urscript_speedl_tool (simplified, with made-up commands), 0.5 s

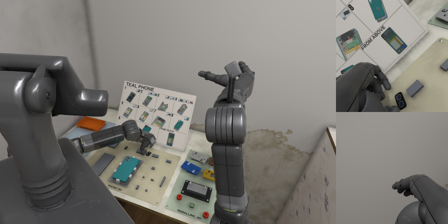R 157 223 566, -32 0 95, 94 -10 32, 96, tips 15 -12 123, 21 106 124, 4 106 125, -13 107 122, -28 104 102. L -63 791 862, 1 100 2, -51 2 -86, 18, tips 17 -24 107, 17 -70 108, 6 -43 74, -10 -40 66, -21 -39 60. Base. Camera 814, 3 54 84, 100 -5 0

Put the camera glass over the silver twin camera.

right: speedl(in_tool([0.000, 0.000, 0.000, 0.00, 0.00, 0.00]), a=5)
right: rq_move(0)
right: set_thumb([0.000, 0.000, 0.000])
right: set_index([0.000, 0.000, 0.000])
right: set_middle([0.000, 0.000, 0.000])
right: set_ring([0.000, 0.000, 0.000])
right: set_little([0.000, 0.000, 0.000])
left: speedl(in_tool([0.001, 0.001, 0.038, 0.00, 0.00, 0.00]), a=5)
left: rq_move(207)
left: set_thumb([0.000, 0.000, 0.000])
left: set_index([0.000, 0.000, 0.000])
left: set_middle([0.000, 0.000, 0.000])
left: set_ring([0.000, 0.000, 0.000])
left: set_little([0.000, 0.000, 0.000])
set_base([0.000, 0.000, 0.000])
